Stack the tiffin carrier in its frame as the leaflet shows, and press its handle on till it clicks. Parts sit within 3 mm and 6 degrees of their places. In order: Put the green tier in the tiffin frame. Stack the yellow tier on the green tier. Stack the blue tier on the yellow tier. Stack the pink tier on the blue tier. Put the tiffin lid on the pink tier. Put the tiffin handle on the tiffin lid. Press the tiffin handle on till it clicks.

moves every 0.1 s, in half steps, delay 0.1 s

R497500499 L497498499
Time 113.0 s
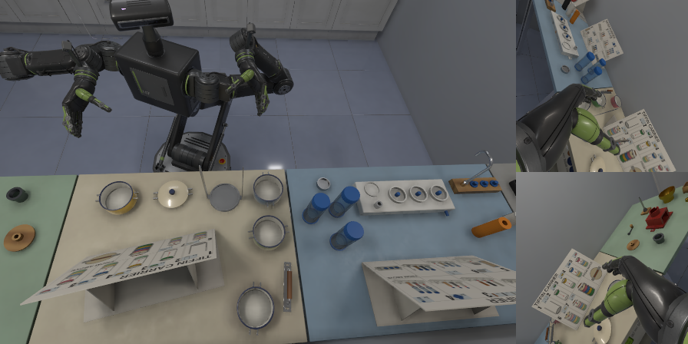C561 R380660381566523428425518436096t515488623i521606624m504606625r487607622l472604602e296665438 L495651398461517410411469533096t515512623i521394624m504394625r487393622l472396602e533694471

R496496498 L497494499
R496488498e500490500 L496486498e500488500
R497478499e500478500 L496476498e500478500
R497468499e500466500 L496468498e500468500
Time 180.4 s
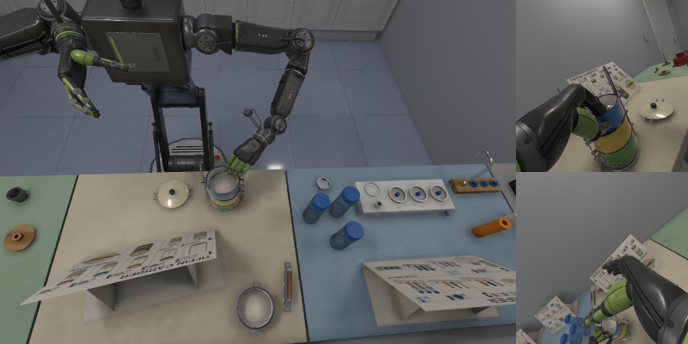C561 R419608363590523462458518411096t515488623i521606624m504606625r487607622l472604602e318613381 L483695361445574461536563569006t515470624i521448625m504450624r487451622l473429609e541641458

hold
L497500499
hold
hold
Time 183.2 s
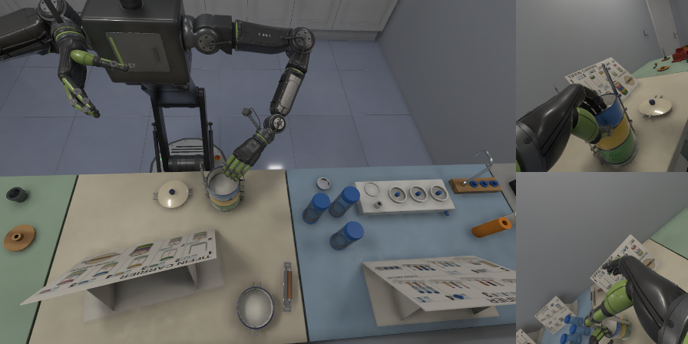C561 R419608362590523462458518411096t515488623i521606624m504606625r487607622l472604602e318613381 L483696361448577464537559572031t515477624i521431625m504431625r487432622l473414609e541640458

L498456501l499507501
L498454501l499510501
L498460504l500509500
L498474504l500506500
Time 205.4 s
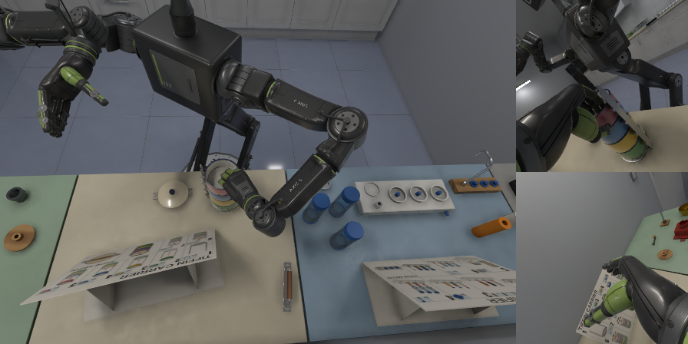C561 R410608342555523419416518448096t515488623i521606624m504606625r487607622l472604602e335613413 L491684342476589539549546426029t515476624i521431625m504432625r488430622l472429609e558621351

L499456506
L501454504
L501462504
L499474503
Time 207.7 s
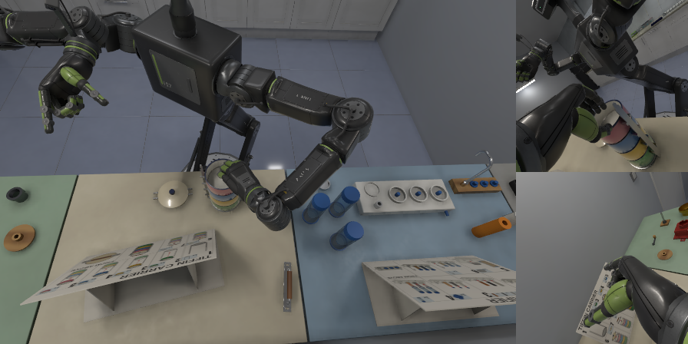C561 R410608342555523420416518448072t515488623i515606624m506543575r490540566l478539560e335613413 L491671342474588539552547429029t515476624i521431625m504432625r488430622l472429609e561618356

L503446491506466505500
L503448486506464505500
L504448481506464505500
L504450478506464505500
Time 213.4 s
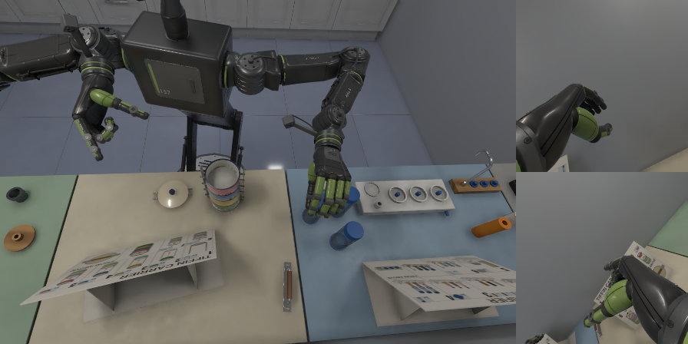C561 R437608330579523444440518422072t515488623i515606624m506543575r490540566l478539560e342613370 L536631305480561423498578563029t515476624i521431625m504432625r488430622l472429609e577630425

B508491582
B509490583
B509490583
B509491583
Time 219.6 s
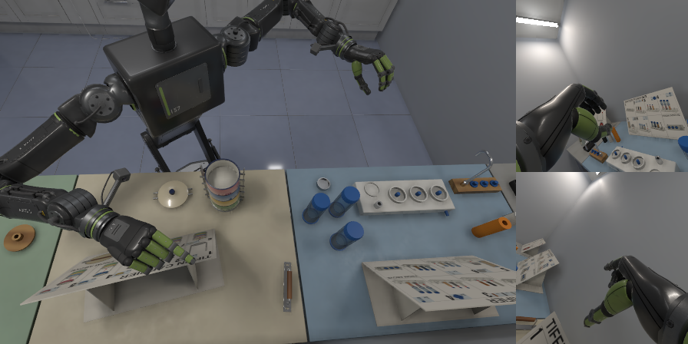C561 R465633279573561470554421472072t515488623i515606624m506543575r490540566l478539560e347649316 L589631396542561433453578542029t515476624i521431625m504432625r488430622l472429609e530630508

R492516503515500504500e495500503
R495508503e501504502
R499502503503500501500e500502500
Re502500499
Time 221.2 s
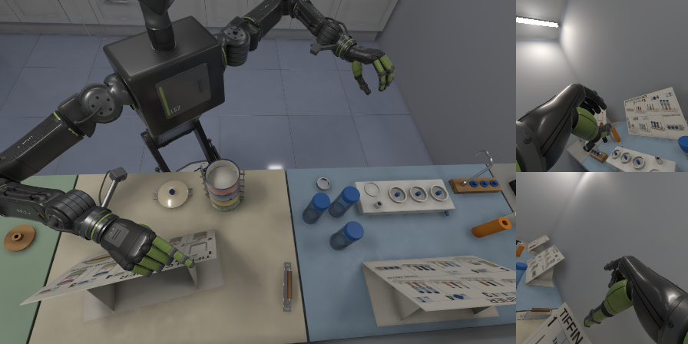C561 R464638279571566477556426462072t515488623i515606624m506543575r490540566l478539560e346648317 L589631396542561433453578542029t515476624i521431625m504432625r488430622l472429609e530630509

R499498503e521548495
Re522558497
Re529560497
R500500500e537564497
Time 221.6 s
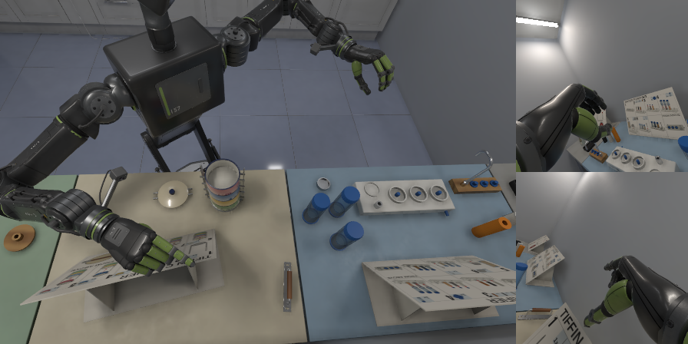C561 R464637280571566477556426463072t515488623i515606624m506543575r490540566l478539560e349656317 L589631396542561433453578542029t515476624i521431625m504432625r488430622l472429609e530630509

Re542564498
Re529542500
hold
hold
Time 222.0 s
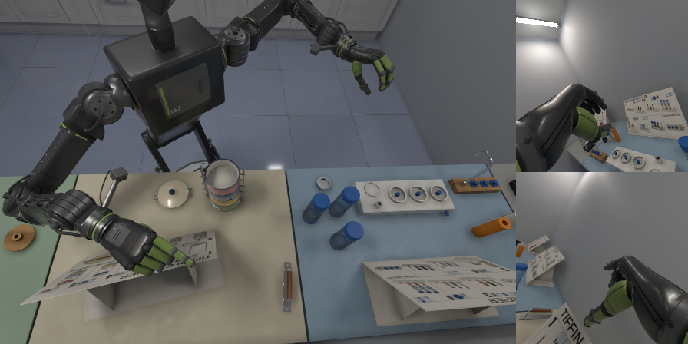C561 R464637279571566477556426462072t515488623i515606624m506543575r490540566l478539560e356668316 L589631396542561433453578542029t515476624i521431625m504432625r488430622l472429609e530630508

hold
R494500509503496501500t500510502i500490502
R489506520507492500500t500512501i500489501
R481526535516484501500t500513501i500486501e470502523
R472544551521478502500t500510500i500488500e463510535
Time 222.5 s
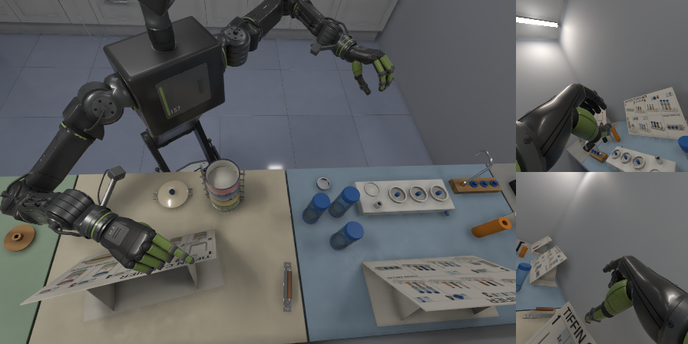C561 R463638281572567481557427462059t515496625i515597626m506543575r490540566l478539560e355667317 L589631396542561433453578542029t515476624i521431625m504432625r488430622l472429609e530630508

R468554559524474503500t500511500i500487500e466524543
R467558562525472505500t500511500i500489500e477536545
R469562560526472506500t500511500i500490500
R470564559526472509500t500509500i500495500
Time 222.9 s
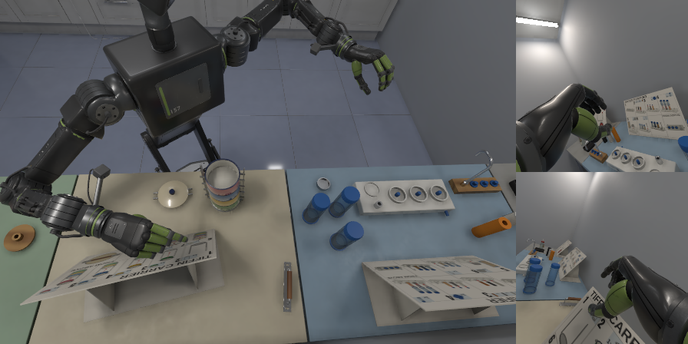C561 R457650294571570505566435462038t515510625i515581625m506543575r490540566l478539560e348672326 L589631396542561433453578542029t515476624i521431625m504432625r488430622l472429609e530630509

R472566561525470512500t500502500i500497500
R472566561524470513500t500502500
R470566559524472513500i500496500m500500499
R470566559523472516500t500507499i500492499m500500498r500501498l501500498
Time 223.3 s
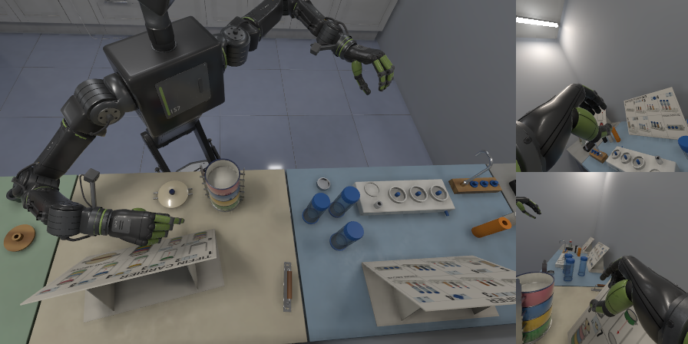C561 R451664307563572531578447466028t515516625i515576626m506543575r490540566l478539560e346680334 L589631396542561433453578542029t515476624i521431625m504432625r488430622l472429609e530630509

R472566558521470517500t500502500i499500500m500501500r500501500l501500500
R474564557520470518500m500500501r500500501
R474566557518472519500t500498500m500500501l500500501
R472566558518472522500i500502500
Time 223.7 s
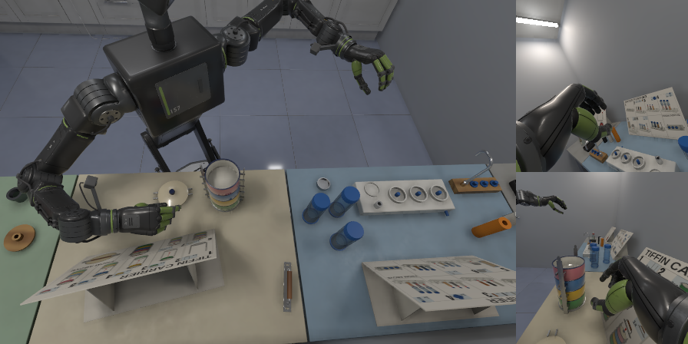C561 R444678321545571554589461476024t515520625i515573625m506544574r490540566l479539559e345682340 L589631396542561433453578542029t515476624i521431625m504432625r488430622l472429609e530630509

R473566560516472523500
R475566559513472523500
R475568559513472523500
R475568559511472524500
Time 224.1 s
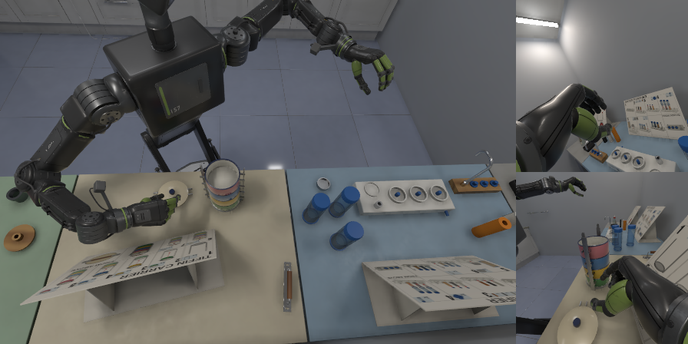C561 R438693334521569569597479492026t515519624i515575625m506543574r490540566l479539560e343681341 L589631396542561433453578542029t515476624i521431625m504432625r488430622l472429609e530630509

R477566555509474523500
R478562549506476523500
R485546535504482517500
R491530518502488511500
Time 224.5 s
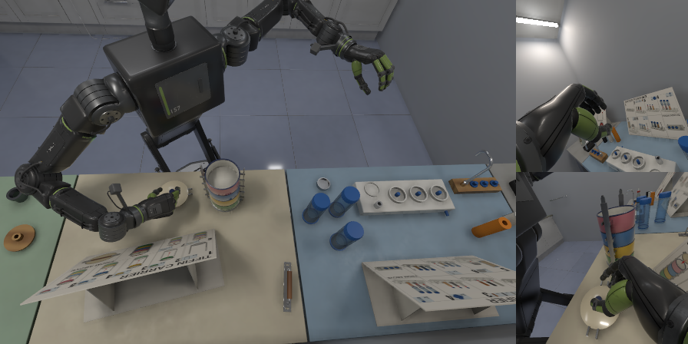C561 R432707347495565576599495510026t515519624i515575625m506543574r490540566l479539560e344682340 L589631396542561433453578542029t515476624i521431625m504432625r488430622l472429609e530630508

R496514508
hold
hold
hold
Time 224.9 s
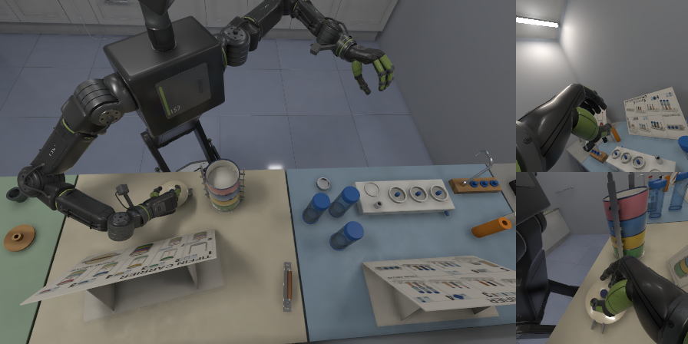C561 R431711349488564576599500516026t515519624i515575625m506543574r490540566l479539560e346683339 L589631396542561433453578542029t515476624i521431625m504432625r488430622l472429609e530630508

hold
hold
hold
R499500498
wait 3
R503506498500498500500t500503500i500497500
R508516497t500508499i501492499m500500498r500500498l500500499
R509524499t500503500i500497500m500500499r500500499l501500500
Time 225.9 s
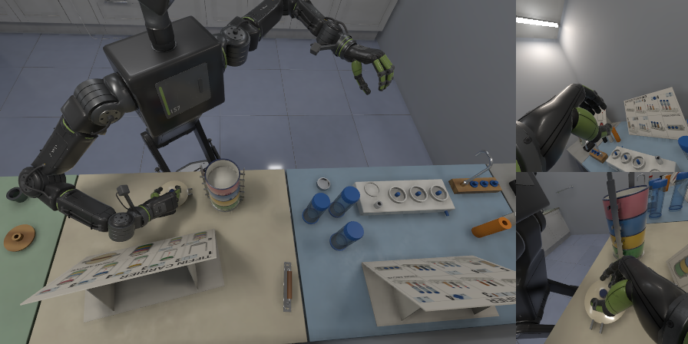C561 R431713349488564576599500516024t515520624i515574625m506543574r490540566l479539560e346683339 L589631396542561433453578542029t515476624i521431625m504432625r488430622l472429609e530630508

R504528499t500507499i500493499m500500499r500500499l500500499
R500528500t500498500i500501500m500500501r500500501l500500501
R500526500
R500520500t500497501
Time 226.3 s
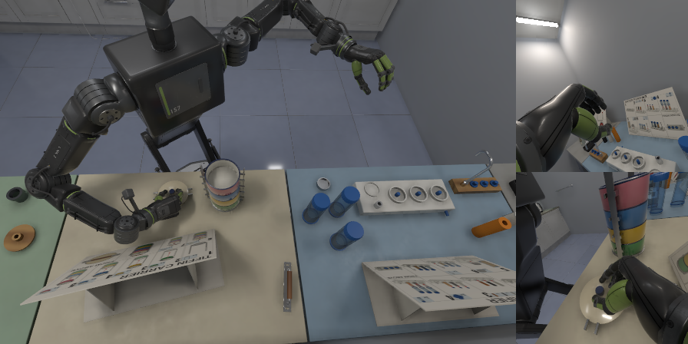C561 R432718349488564576599500516017t515524624i515569625m506543573r490540566l478539559e348686340 L589631396542561433453578542029t515476624i521431625m504432625r488430622l472429609e530630508

R499512498
R499504498
Ri499501500
hold
Rt499500500
Rt499506500i499497501
hold
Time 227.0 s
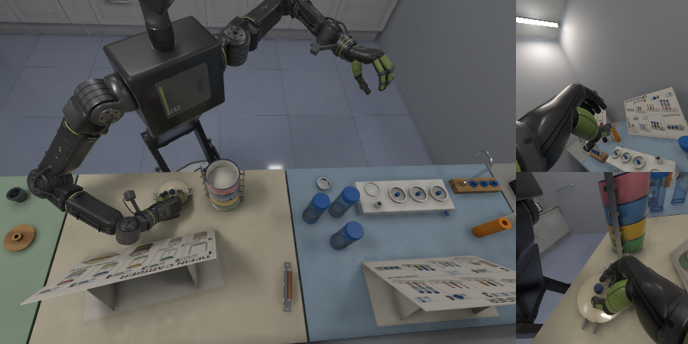C561 R433721349488564576599500516020t515522625i515571625m506543574r490540566l478539560e349687340 L589631396542561433453578542029t515476624i521431625m504432625r488430622l472429609e530630509

Rt500506500i500496500
Rt499506499i500493499
Rt499506499i500493499
hold
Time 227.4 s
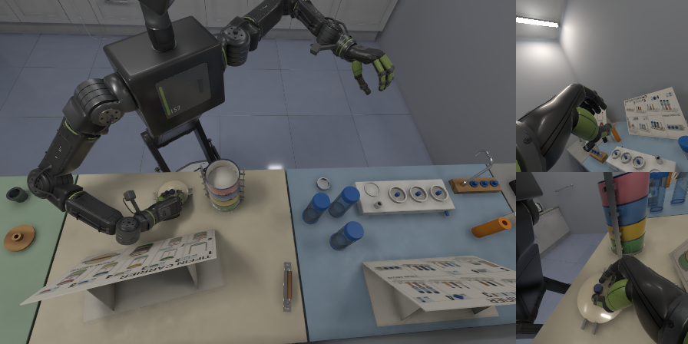C561 R433720349488564576599500516012t516528625i515566625m506543574r490540566l478539560e349687340 L589631396542561433453578542029t515476624i521431625m504432625r488430622l472429609e530630509

Rt499500500i500495500
hold
Ri500495500
Ri500494500
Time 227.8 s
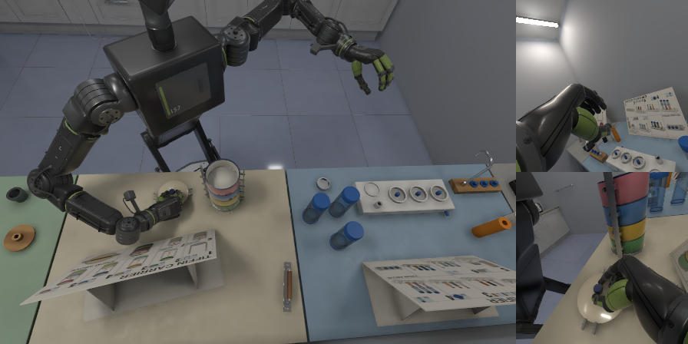C561 R433720349488564576599500516011t516528625i516562626m506543574r490540566l478539560e349687340 L589631396542561433453578542029t515476624i521431625m504432625r488430622l472429609e530630509

Ri501493500
Rt499503499i500496499
R496504501t500508498i501494497m500500499r500500499l501500499
Rt500509498i501493497m500500497r500500497l501500497
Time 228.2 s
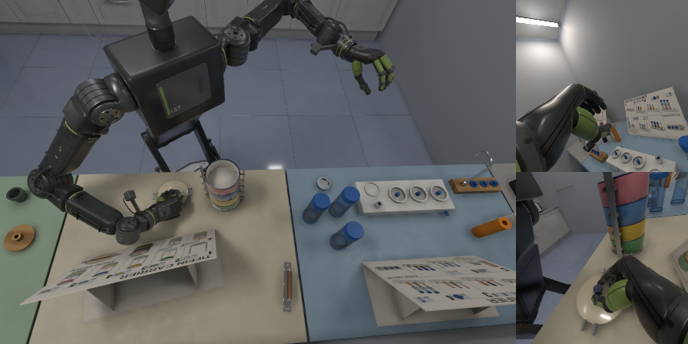C561 R433720349488564576599499516010t516527625i516560626m506543574r490540566l478539560e349687340 L589631396542561433453578542029t515476624i521431625m504432625r488430622l472429609e530630509

hold
R497498499m500500497r500500497l500500497
R497492499m500500497r500500497l500500497
R499476498t499506499m500500497
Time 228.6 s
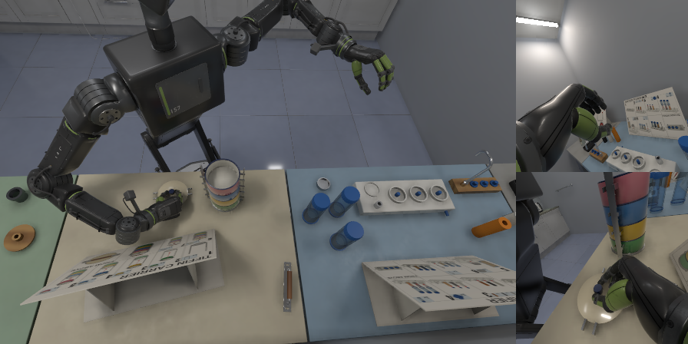C561 R433720349488564576599500516009t516528625i516560626m507544571r490540563l479539557e349687340 L589631396542561433453578542029t515476624i521431625m504432625r488430622l472429609e530630509

R500460500t500506499i500494499m500500497r500501498l500501498
R500442500m500500499
R500434500t501506499l500501500
R501442497i501494498
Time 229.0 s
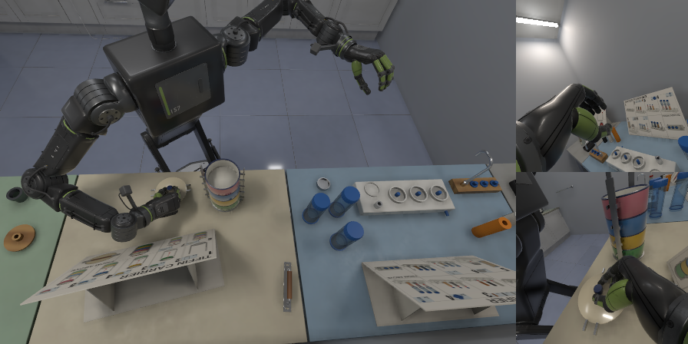C561 R432711349488565575599500516009t515528625i515560626m507544568r490541560l478540554e347684339 L589631396542561433453578542029t515476624i521431625m504432625r488430622l472429609e530630508

R501456497
R499476498i501493498
Rt501507498r500501500
Rt501508498i501493498m500500499r500501499l501500499
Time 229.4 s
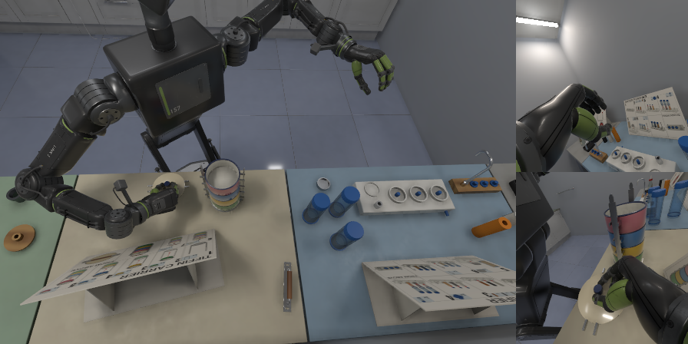C561 R432703349487564575599500516009t515528625i515560626m507544568r490541560l478540555e346681336 L589631396542561433453578542029t515476624i521431625m504432625r488430622l472429609e530630508

R500498500
hold
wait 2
R499484498
R499466498500502500500
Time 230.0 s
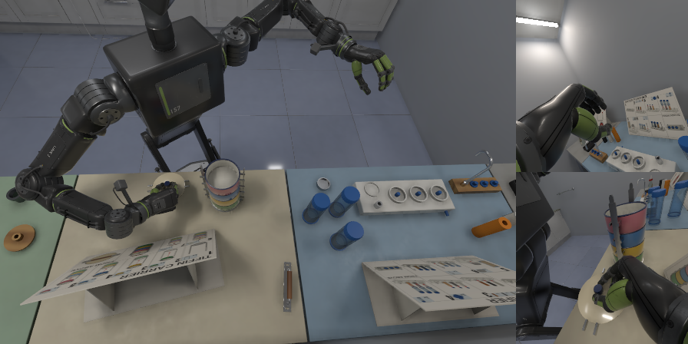C561 R433703349487564576599500516009t515528625i515560626m507544567r490542559l479540554e347681336 L589631396542561433453578542029t515476624i521431625m504432625r488430622l472429609e530630509

R501438497500506500500
R502416496501508502500
R507402495501508502500
R510396493502508499500
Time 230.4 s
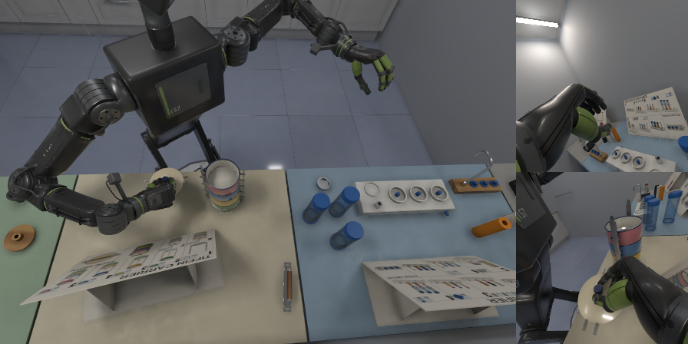C561 R433691349490564576599500513009t515528625i515560626m507544567r490542559l479540554e345677333 L589631396542561433453578542029t515476624i521431625m504432625r488430622l472429609e530630508

R513396491502508499500
R518398487503508501500
R528402481503508501500
R539410473503508501500
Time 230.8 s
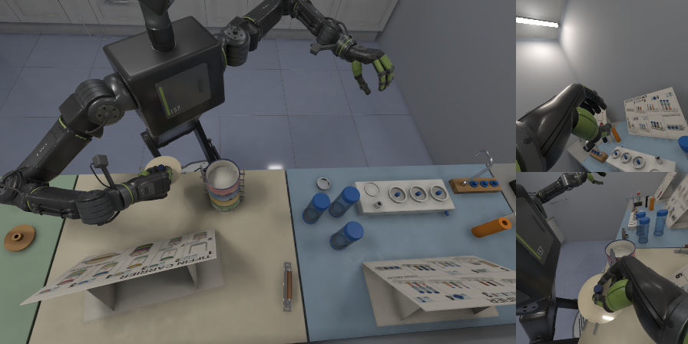C561 R436669347494564577600501507009t515528625i515560626m507544567r490542559l479540554e347669324 L589631396542561433453578542029t515476624i521431625m504432625r488430622l472429609e530630509

R558430465503508501500
R574456459503508501500
R589480463500508500500
R597496475500508500500t502507499m500500499
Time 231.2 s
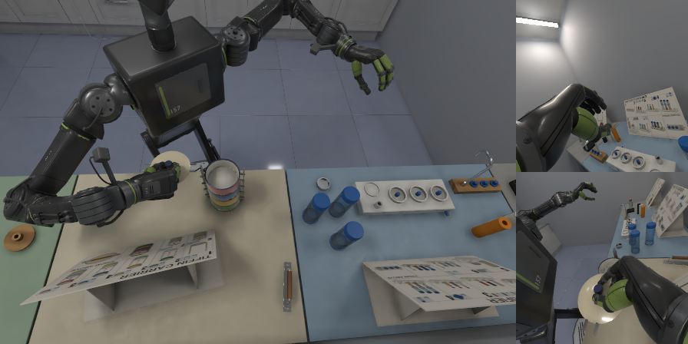C561 R447655340497562578600501502009t515528625i515560626m507544567r490542559l479540554e362667312 L589631396542561433453578542029t515476624i521431625m504432625r488430622l472429609e530630508

R598506498500508500500
R594512520500510500500
R588512539499510498500
R576512547499510498500
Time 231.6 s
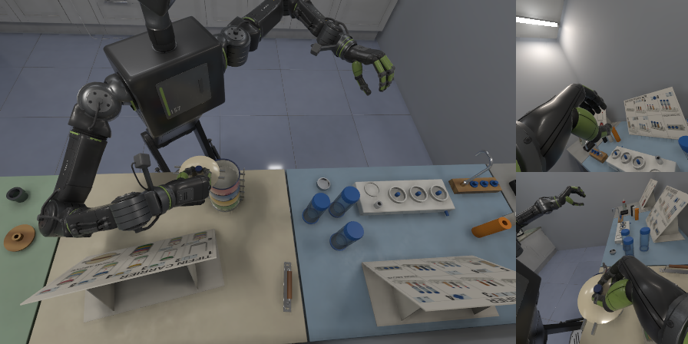C561 R469655339501562579600503497009t516528625i515560626m507544566r490542559l479540554e382670306 L590631396542561433453578542029t515476624i521431625m504432625r488430622l472429609e530630508

R554508540
R531506527501504497500
R512502514
hold
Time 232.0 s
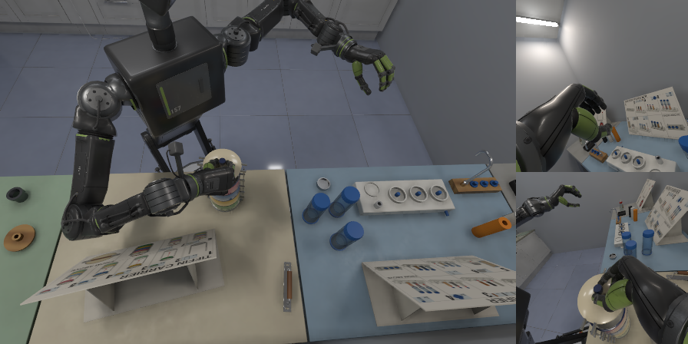C561 R482657347504562579600502493009t516528625i515560626m507544566r490542559l479540554e393673305 L590631396542561433453578542029t515476624i521431625m504432625r488430622l472429609e530630508

hold
R496498501500502500500
hold
R497498499
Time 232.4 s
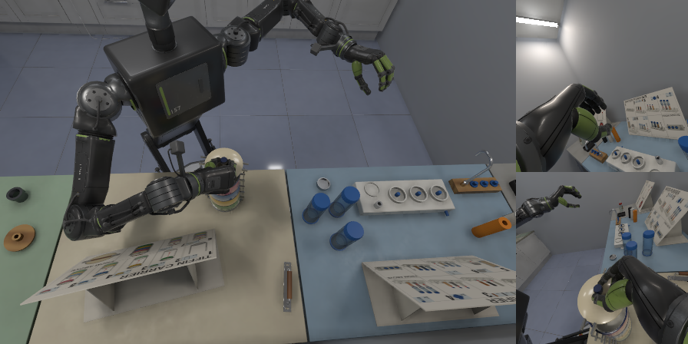C561 R482657347505562579600502492009t516528625i515560626m507544566r490542559l479540554e393673305 L589631396542561433453578542029t515476624i521431625m504432625r488430622l472429609e530630509

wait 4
R496498501
R494498502
hold
hold
